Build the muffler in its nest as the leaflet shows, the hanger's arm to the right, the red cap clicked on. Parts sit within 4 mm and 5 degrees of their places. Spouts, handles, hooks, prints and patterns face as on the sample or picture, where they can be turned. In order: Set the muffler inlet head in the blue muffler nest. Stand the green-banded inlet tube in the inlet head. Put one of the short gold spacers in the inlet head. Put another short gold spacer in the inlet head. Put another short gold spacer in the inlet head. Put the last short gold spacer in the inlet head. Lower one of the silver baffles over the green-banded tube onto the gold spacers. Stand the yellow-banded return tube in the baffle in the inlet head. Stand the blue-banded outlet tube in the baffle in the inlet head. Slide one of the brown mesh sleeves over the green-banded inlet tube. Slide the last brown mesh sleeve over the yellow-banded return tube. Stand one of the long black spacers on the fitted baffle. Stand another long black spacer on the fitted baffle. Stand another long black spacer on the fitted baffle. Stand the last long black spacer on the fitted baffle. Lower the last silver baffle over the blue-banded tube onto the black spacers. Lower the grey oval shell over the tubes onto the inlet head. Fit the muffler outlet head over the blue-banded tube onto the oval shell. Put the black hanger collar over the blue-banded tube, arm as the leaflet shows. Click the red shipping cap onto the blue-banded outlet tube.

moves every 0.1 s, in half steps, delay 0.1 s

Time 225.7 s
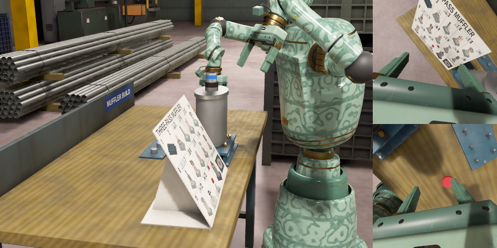C516 R522625737497600496416499555070e534548808 L543560588454585477455500589110e620558576

R496566559505486496500
R496552543506488499500e506516513
R498532522504492500500
R499512509
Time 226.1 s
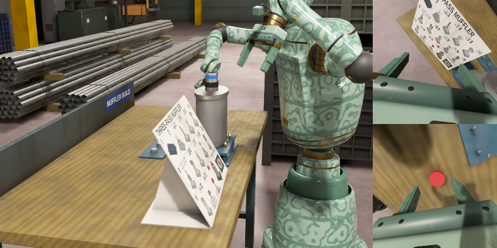C516 R521639750499600499411500546070e537554814 L543560588454585476455500589110e620558576

hold
R500498500500500500500
hold
hold
hold
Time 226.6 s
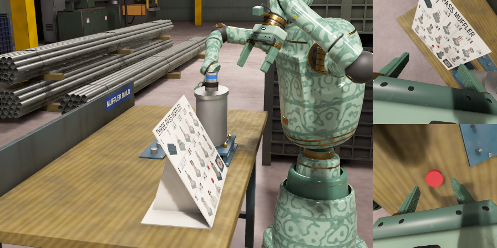C516 R521641751499600500411499545070e537554814 L543560588454585476455500589110e620558576

hold
R501498498
hold
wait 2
R502518501
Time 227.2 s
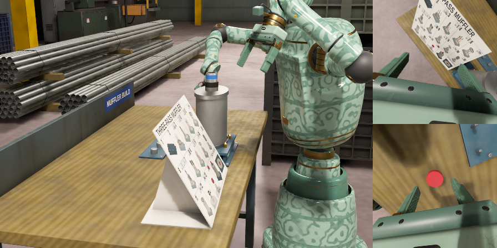C516 R521641751499600500411499545070e537554814 L543560588454585476455500589110e620558576

R502536501
R502544501
R502544501
R502538501
